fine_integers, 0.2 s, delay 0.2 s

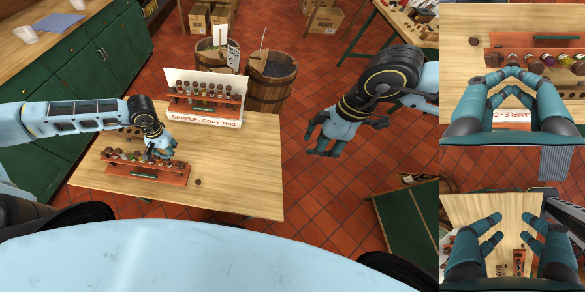R 383 -222 311, 0 0 -100, -100 2 0, 30, tips 19 -23 131, 19 23 131, -19 23 131, -19 -23 131. L 365 254 162, -1 0 -100, 1 100 0, 0, tips 19 4 130, 19 -6 130, -19 -5 131, -19 5 131. Base. Head 9 59. Camera 118 9 688, 50 8 -86, 16 -99 0
38347,-22174,31133,-22039,22384,-13,3008,1854,-2309,13090,1857,2319,13108,-1857,2298,13118,-1857,-2280,13104,36514,25360,16236,-127,-31352,24,0,1903,402,12962,1857,-560,12983,-1857,-474,13068,-1857,502,13051,0,0,0,1584,10373

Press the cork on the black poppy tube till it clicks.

38409,-22100,31159,-22038,22384,-21,2957,1854,-2289,13085,1857,2364,13135,-1857,2239,13042,-1857,-2241,13042,36480,25427,17187,-264,-31428,7,0,1903,101,12661,1857,439,12384,-1857,518,12371,-1857,-508,12353,-7,-20,-3,1603,10367
